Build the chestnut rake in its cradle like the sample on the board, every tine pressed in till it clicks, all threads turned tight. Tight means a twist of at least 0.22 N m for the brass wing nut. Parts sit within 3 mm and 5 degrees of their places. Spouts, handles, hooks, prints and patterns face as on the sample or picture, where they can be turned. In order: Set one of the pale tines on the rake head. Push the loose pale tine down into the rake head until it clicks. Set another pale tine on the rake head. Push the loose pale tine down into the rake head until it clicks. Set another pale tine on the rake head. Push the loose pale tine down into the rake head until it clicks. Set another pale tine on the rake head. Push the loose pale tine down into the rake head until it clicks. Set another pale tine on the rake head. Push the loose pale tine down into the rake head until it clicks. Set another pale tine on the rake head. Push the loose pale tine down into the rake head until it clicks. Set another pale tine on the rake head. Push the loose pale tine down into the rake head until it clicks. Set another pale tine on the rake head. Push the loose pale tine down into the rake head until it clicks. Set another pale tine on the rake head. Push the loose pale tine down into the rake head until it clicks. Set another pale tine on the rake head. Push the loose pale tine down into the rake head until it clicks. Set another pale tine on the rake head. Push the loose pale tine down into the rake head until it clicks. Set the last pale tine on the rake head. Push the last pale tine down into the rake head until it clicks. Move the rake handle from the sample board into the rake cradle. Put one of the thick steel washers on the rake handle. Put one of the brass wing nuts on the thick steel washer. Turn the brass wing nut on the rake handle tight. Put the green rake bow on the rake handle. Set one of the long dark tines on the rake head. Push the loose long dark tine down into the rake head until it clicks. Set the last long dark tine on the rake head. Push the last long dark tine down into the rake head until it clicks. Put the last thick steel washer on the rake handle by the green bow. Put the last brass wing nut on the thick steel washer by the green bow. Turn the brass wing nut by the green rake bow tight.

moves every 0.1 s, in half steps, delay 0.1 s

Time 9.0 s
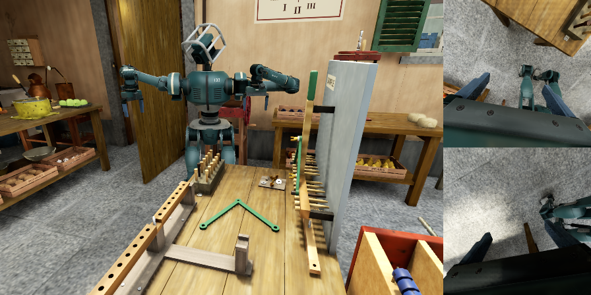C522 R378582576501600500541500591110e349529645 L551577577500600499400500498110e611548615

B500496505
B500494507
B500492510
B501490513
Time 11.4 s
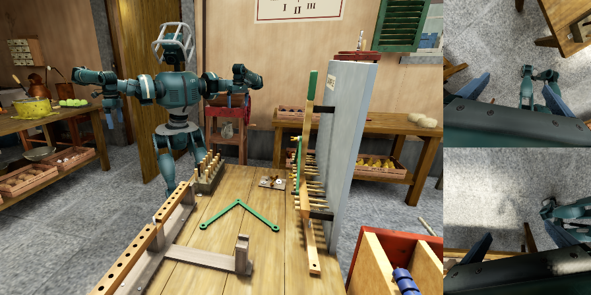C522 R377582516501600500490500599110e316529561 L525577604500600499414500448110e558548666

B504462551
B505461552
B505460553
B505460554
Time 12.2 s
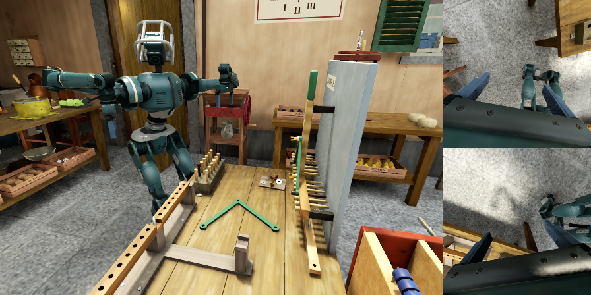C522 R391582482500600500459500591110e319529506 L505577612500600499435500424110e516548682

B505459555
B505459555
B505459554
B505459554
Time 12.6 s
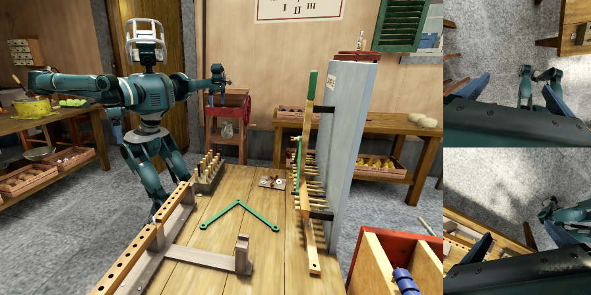C522 R402582467500600500445500583110e328529479 L493577614501600499448500414110e493548684

B505459554
B504460554
B504461553
B505461552
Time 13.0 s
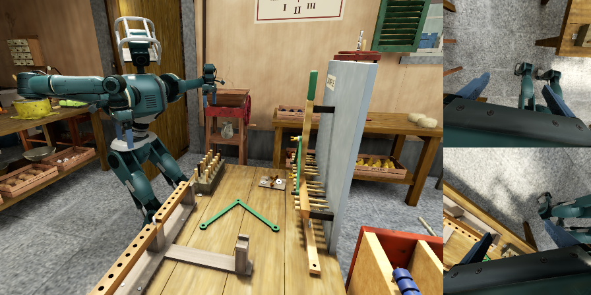C522 R415582454500600500432500573110e340529454 L481577613501600500463500407110e470548683

B505461551
B504462550
B504463550
B504464549
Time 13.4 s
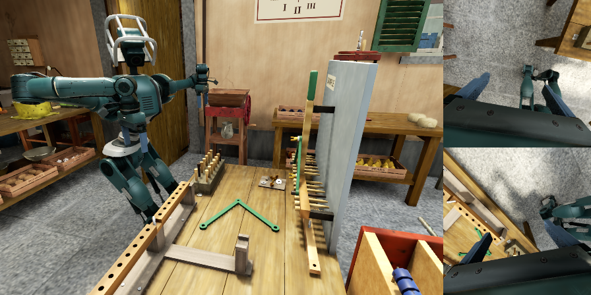C522 R430582444500600501422500562110e355529432 L471577611501600500477500403110e449548679

B504465547
B504466545
B504467543
B503468542
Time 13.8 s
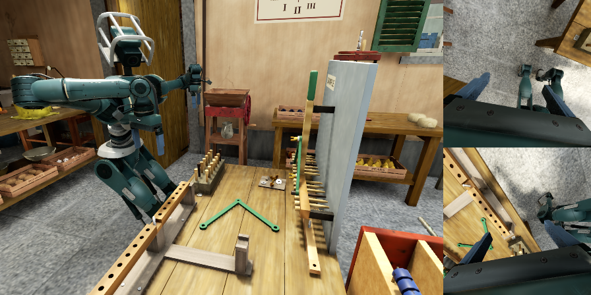C522 R446582436500600501413500550110e371529415 L461577608501600500492500400110e431548672

B503469541
B503470540
B503472537
B503474535
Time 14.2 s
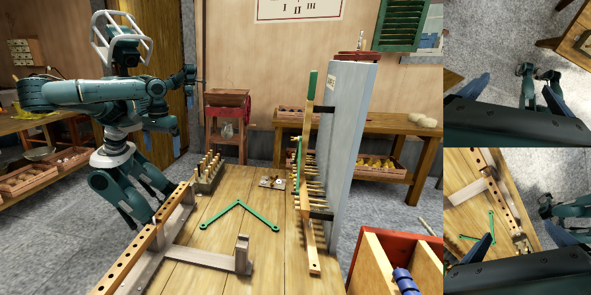C522 R457582432500600501409500540110e387529402 L454577605501600500503500400110e416548664

B503475533
B502476531
B502478530
B502480527
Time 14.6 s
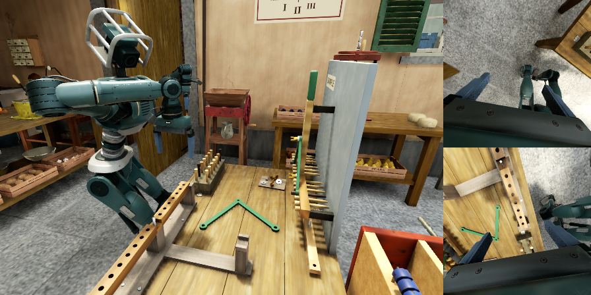C522 R469582429500600501405500531110e401529393 L448576601501600500513500401110e405548657

B502482525
B501483522
B501484520
B501486518
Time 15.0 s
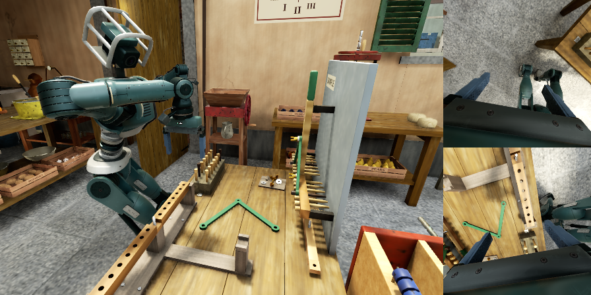C522 R475582428500600501403500525110e412529387 L445577598501600500519500402110e397548651

B501489516
B501491513
B501492510
B501494508
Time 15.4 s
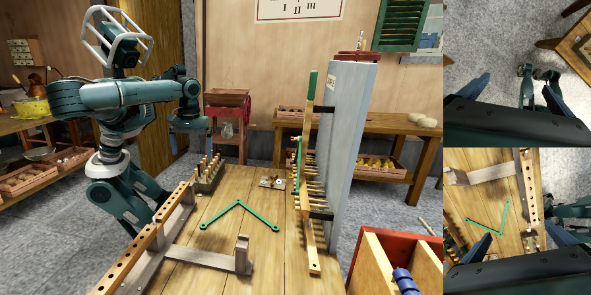C522 R480582428500600501402500521110e418529384 L443577596501600500523500403110e393548647

B500496505
B500498503
hold
hold
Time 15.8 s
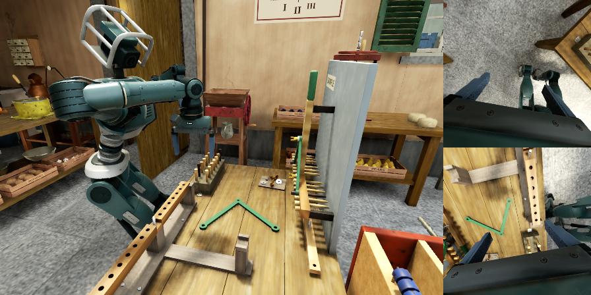C522 R481582428500600501402500520110e420529384 L442577596501600500524500403110e392548646

hold
hold
R497510521500500500460
R494520541500502500460
R494522546500502500460
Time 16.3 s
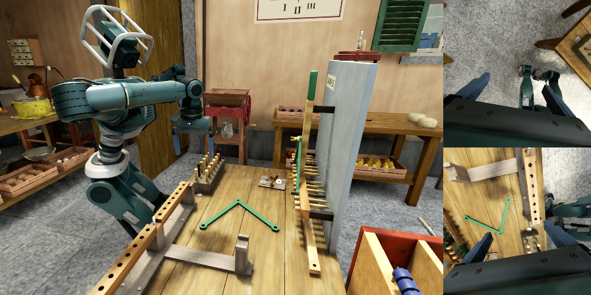C522 R481584432500600501402500520098e423531384 L442577596501600500524500403110e392548646

R496520540500500500460
R497518538500500500460
R497518533500502500460e534540501
R497518533500502500463e518462513
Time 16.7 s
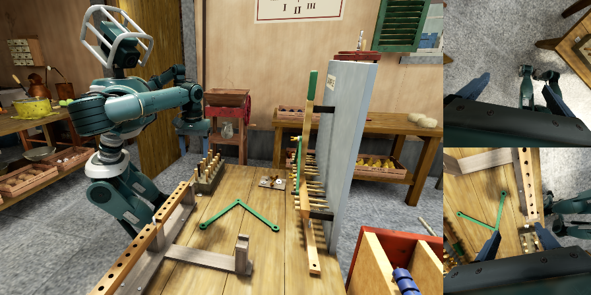C522 R480588440500600500402500521062e430539383 L442577596501600500524500403110e392548646

R495522547e520400530
R494526564e536394545
R491532572500500500500e553420552
R492538581500502500500e572442558
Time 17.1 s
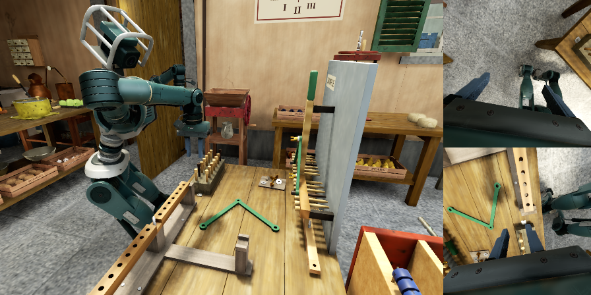C522 R478594452500600499402500522034e438520392 L442577596501600500524500403110e392548646

R490542590502502499500
R490546595502502499500
R490546590
R491548570e573488577
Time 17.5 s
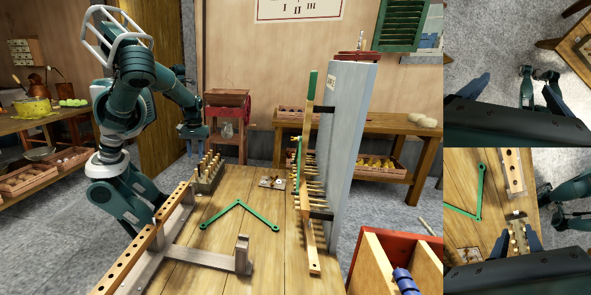C522 R476603471500600499403500523034e456509410 L442577596501600500524500403110e392548646

R494552546e559522546
R498552523e546540519
R499548512e533534512
R500528504
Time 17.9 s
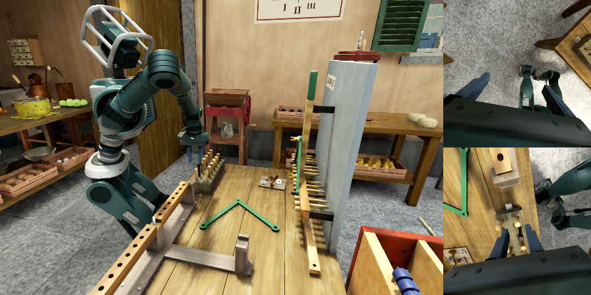C522 R475615477500600500403500524034e467515417 L442577596501600500524500403110e392548646

hold
hold
hold
hold
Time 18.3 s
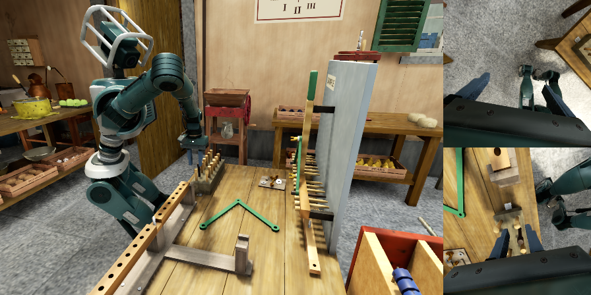C522 R475615477500600500403500524034e467515418 L442577596501600500524500403110e392548646

R500518500
R502534499
R502542499
R502538499
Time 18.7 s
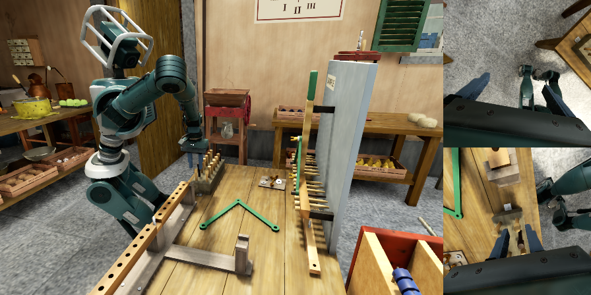C522 R475621477500600500403500524034e471518420 L442577596501600500524500403110e392548646

R500522500
R500508500
hold
R500500500500502500466
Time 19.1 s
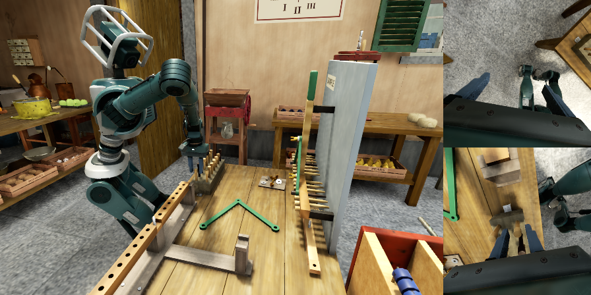C522 R475624477500600500403500524034e472519421 L442577596501600500524500403110e392548646

hold
hold
hold
hold
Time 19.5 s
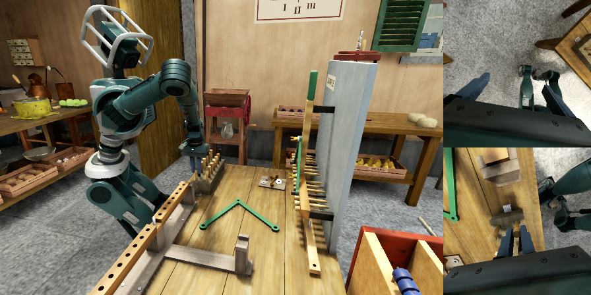C522 R475624477500600500403500525015e472519421 L442577596501600500524500403110e392548646

hold
hold
Re500488509
Re500474522
R500498500e498470528
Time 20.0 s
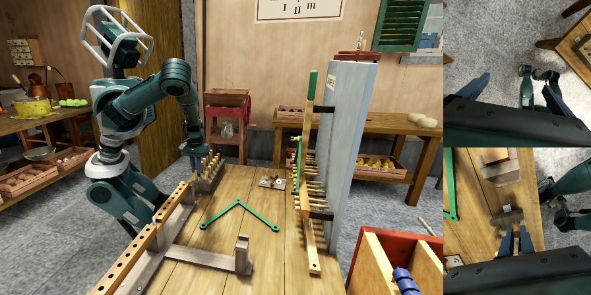C522 R475624477500600500403500525014e472517423 L442576596501600500524500403110e392548646

R500480500
R500454500
R500424500
R499402498
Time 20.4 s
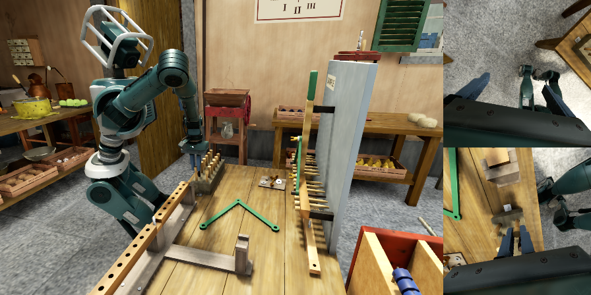C522 R475617477500600500403500525014e467510422 L442577596501600500524500403110e392548646

R496394488
R492396475
R487414448
R483438421
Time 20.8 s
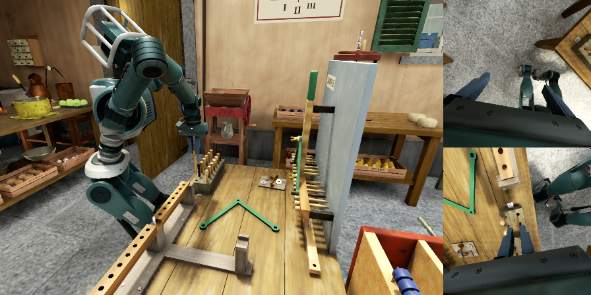C522 R474595474501600500403501524014e450506408 L442577596501600500524500403110e392548646

R480466412
R480488416
R481498422
R484502438
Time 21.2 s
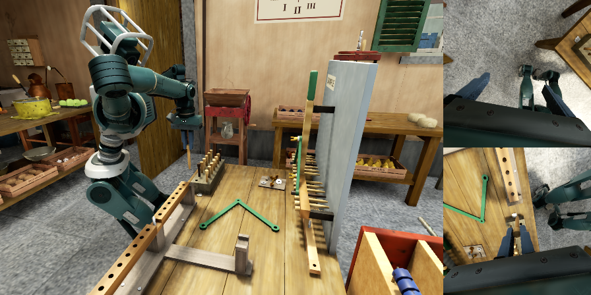C522 R470589454500600501403500524014e434525388 L442577596501600500524500403110e392548646

R488504459
R493502468e475536486
R494502470e462494492
R493500468e452466498
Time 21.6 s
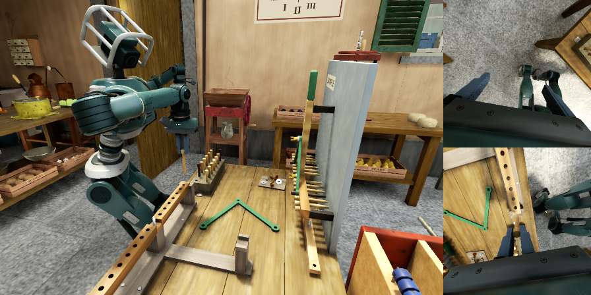C522 R468589448500600500403500524014e427535383 L442577596501600500524500403110e392548646

R491500469
R492500471
R487500448
R480500416
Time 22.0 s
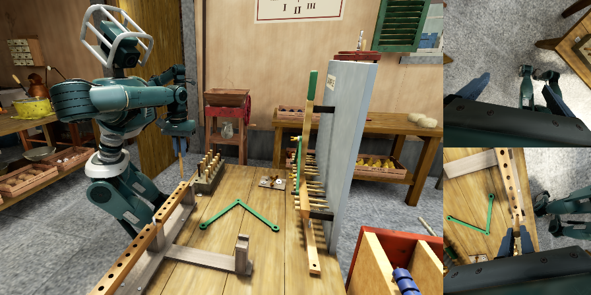C522 R466589439500600500403500524014e414525384 L442577596501600500524500403110e392547646

R474498396500502500500
R473500393
R473500393
R472500391
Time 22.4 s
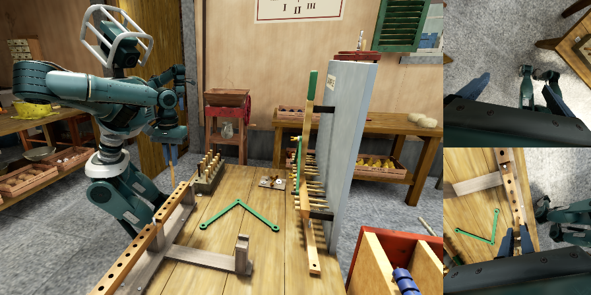C522 R460589416500600500403500525014e391518390 L442577596501600500524500403110e392547646

R473500393
R473500393
R473500393
R473500393
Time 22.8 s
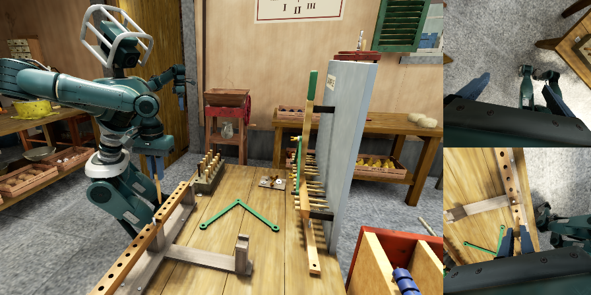C522 R455589396500600500403500524014e381518394 L442577596501600500524500403110e392547646

R473500393
R473500393
R473500393
R473500395e504520489
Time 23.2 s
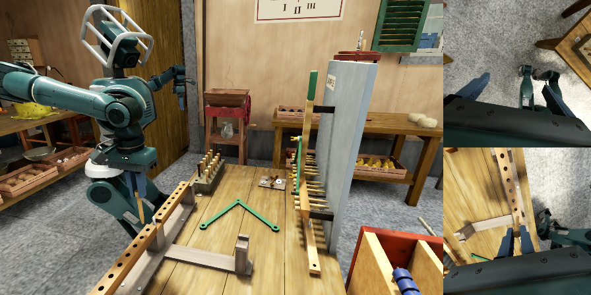C522 R449589373500600500403500524014e378520394 L442577596501600500524500403110e392547646

R475498394
R475500394
R476502400
R477504411
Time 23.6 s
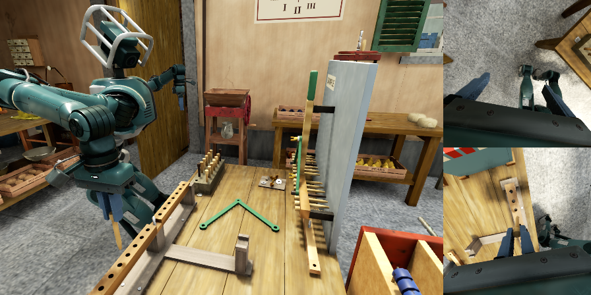C522 R444589350500600500403500524014e382525391 L442577596501600500524500403110e392548646

R483516432
R492530457
R498526479
R498512492
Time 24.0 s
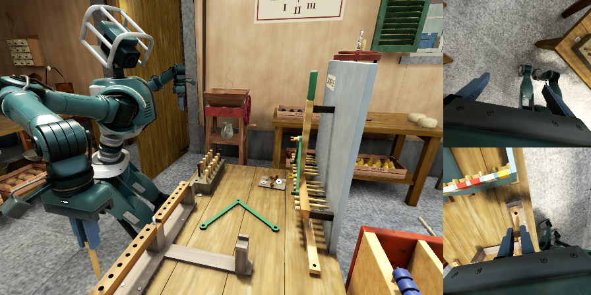C522 R440594338500600500403500524014e385528388 L442577596501600500524500403110e392548646

hold
hold
hold
R504510500
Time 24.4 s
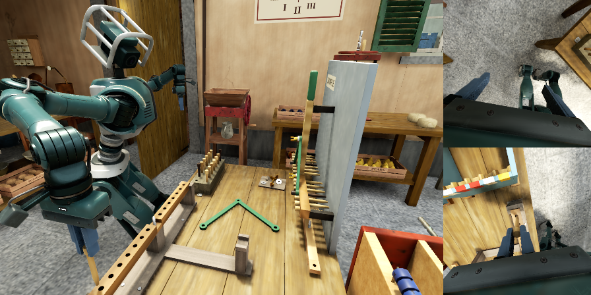C522 R440594337500600500403500524014e385528388 L442577596501600500524500403110e392548646

R507518501
R505524502
R501526502
R500532500
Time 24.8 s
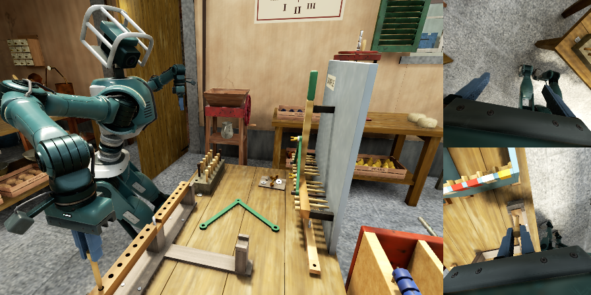C522 R441599337500600500403500524014e386529387 L442577596501600500524500403110e392548646

R500540500
R500542500
R500538500500500500510
R500522500500500500509
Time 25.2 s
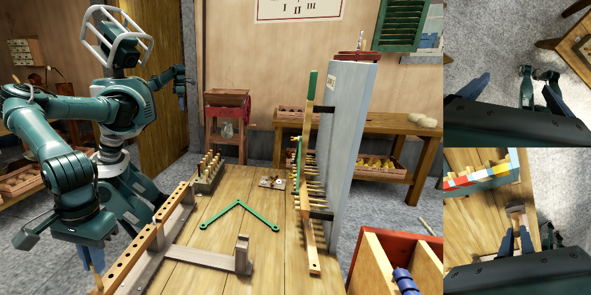C522 R441607337500600500403500524019e387532386 L442577596501600500524500403110e392548646

hold
R500500500
R500496500
R500484500e496504500
R500470500e493498504
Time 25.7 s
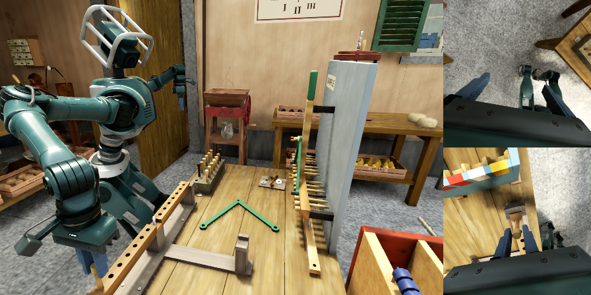C522 R441608337500600500403500524023e387532386 L442577596501600500524500403110e392548646

R500462500
R500462500
R500478500
R498492501
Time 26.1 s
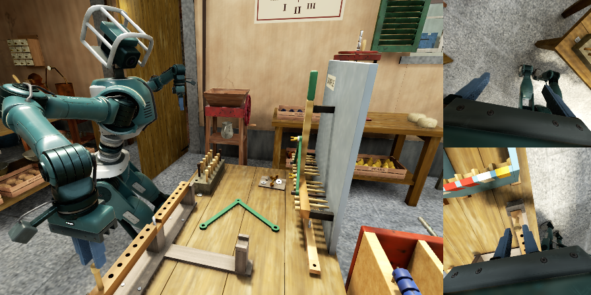C522 R441600337500600499403500524023e386530387 L442577596501600500524500403110e392548646

hold
R500500500500500500477
hold
hold
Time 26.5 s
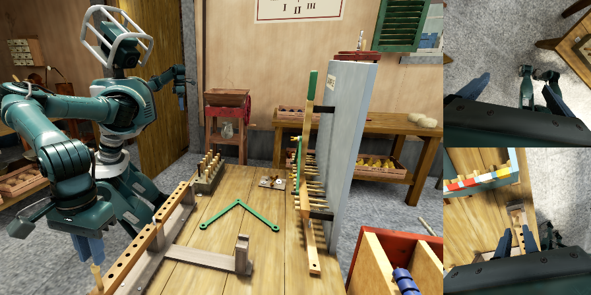C522 R441600337500600500403500524016e386530387 L442577596501600500524500403110e392548646

hold
hold
hold
R500504500
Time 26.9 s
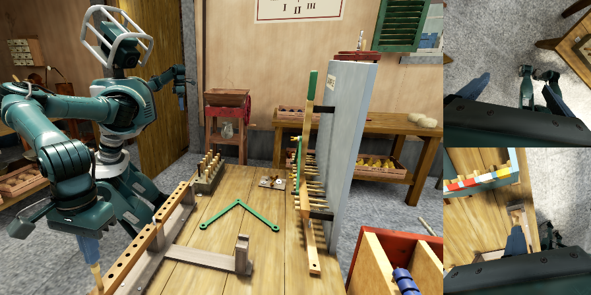C522 R441600337500600500403500524000e386530387 L442577596501600500524500403110e392548646

R500520500
R500538500
R500552500
R500556500
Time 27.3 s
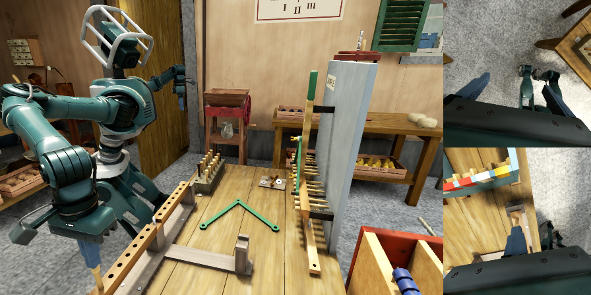C522 R441605337500600500403500524000e387532386 L442577596501600500524500403110e392548646

R500562500
R502562499
R502552499
R500540500
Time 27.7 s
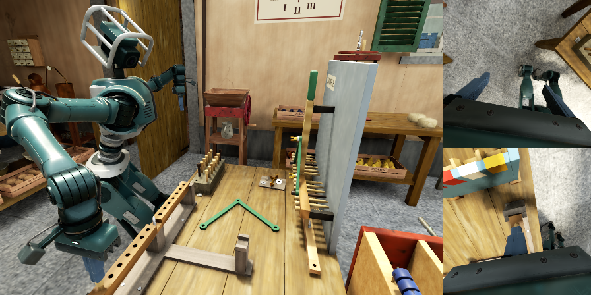C522 R441615338500600500403500524000e389535385 L442577596501600500524500403110e392548646

R499526498
hold
hold
R500500500
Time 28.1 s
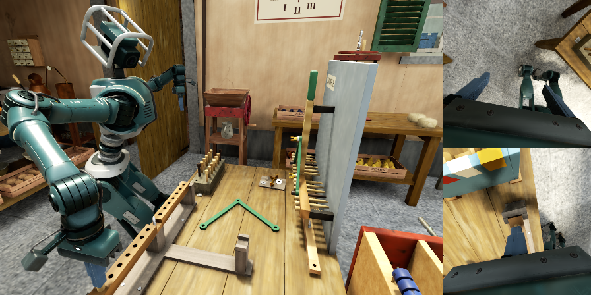C522 R441616338501600499403501525000e389536385 L442577596501600500524499403110e392548646

R504474507501500502534
R512448532e480476513
R521436563e471472517
R528458587
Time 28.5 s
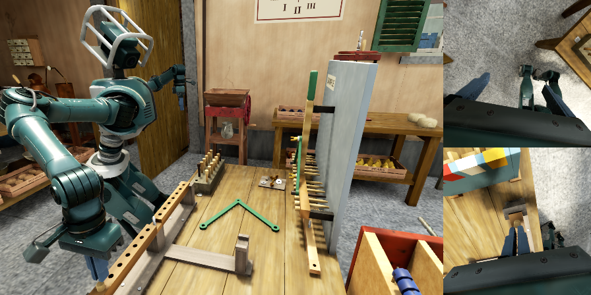C522 R444608344500600499403500524018e385531387 L442577596501600500524500403110e392548646

R534486597
R535500601
R535500604502500499500
R537500604
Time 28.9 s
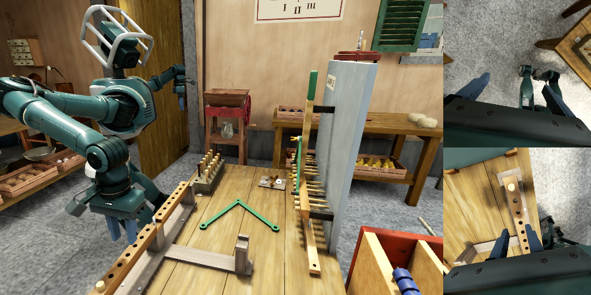C522 R450606363500600499403500524034e383526390 L442577596501600500524500403110e392548646

R536500603e510496497
R536502603
R536502603
R535502604
